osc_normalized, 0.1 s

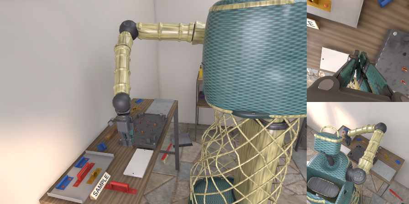R 595 137 88, 0 0 -100, -23 -97 0, 4. Base. Camera 383 908 664, 8 -91 -41, -100 -5 -8

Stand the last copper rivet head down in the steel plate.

[0.022, -0.147, -0.005, -0.006, 0.006, -0.109, 1.00, 0.000, 0.000, 0.000]
